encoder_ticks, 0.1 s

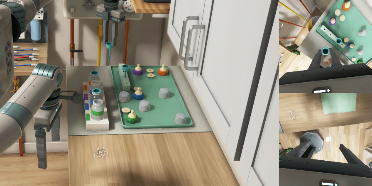R joints 94 63 -81 144 101 -96 82, 374 -280 184, 0 0 -100, 0 -100 0, 128. L joints 87 89 -75 118 -85 101 -86, 419 535 202, 1 1 -100, 90 -44 1, 35. Torso joints 771. Base. Camera 716 -1343 1052, -6 86 -51, 99 12 8
3112,2767,1122,3688,3191,961,2976,128,3042,3059,1199,3390,1084,3196,1066,35,771,0,0,2048

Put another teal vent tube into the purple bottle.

3112,2767,1122,3687,3191,961,2976,128,3057,3023,1231,3501,1141,3222,1221,32,771,0,0,2048
